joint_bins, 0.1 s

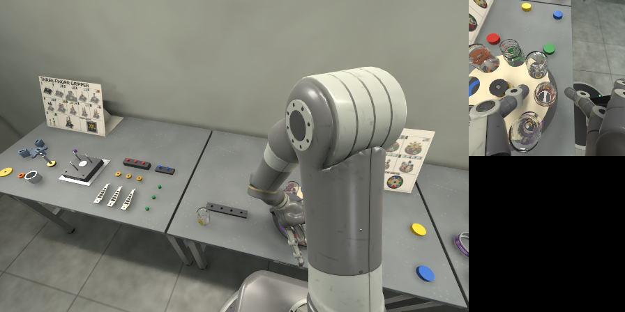R joints -32 26 -2 137 -65 59 -128, 377 -7 132, 3 -67 -74, -100 -8 3, 69, tips 0 -47 175, 30 123 159, 0 45 178, -30 124 158. Torso joints 747. Base. Camera 16 177 854, 64 17 -75, 25 -97 0

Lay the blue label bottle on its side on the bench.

130 119 128 128 131 132 120 117 128 128 128 128 128 128 128 128 128 128 128 128 128 128 128 128
